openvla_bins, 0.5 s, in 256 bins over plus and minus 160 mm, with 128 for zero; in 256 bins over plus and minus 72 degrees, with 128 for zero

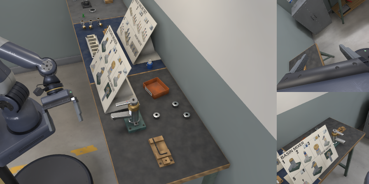R -276 119 962, 32 95 -2, -94 32 11, 110. Base. Camera 1870, -1 -72 -69

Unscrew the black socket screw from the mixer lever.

142 121 137 134 145 136 134 128 128 128
